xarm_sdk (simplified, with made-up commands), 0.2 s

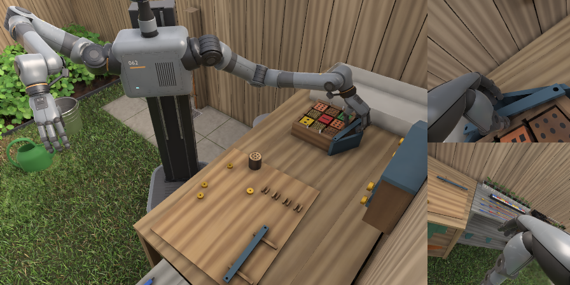R 451 -260 324, 0 1 -100, 94 34 1, 96, tips 17 -13 122, 29 106 123, 6 107 125, -18 107 121. L 237 807 93, 3 1 -100, -67 -74 -3, 36, tips 16 -20 124, 26 -73 124, 6 -73 125, -13 -40 66. Base. Camera 1196 232 946, -73 -1 -68, 3 100 -5
right.set_servo_cartesian([451.4, -259.9, 323.6, 179.7, -0.3, 109.6])
right.set_gripper_position(850)
right.move_thumb(16.8, -12.7, 121.9)
right.move_index(29.1, 106.0, 123.5)
right.move_middle(5.6, 107.0, 124.6)
right.move_ring(-18.0, 106.8, 121.1)
left.set_servo_cartesian([236.6, 807.0, 93.2, -178.3, -1.0, -42.0])
left.set_gripper_position(318)
left.move_thumb(16.3, -20.4, 123.9)
left.move_index(25.9, -72.7, 124.3)
left.move_middle(5.6, -72.8, 124.5)
left.move_ring(-13.1, -40.4, 66.4)
base.move(0.0, 0.0, 0.0)

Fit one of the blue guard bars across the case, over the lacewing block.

left.set_servo_cartesian([234.9, 804.2, 93.2, -178.9, -1.1, -44.7])
left.set_gripper_position(316)
left.move_thumb(16.5, -20.6, 123.9)
left.move_index(25.4, -72.8, 124.2)
left.move_middle(5.6, -72.5, 123.9)
left.move_ring(-13.3, -40.4, 66.1)
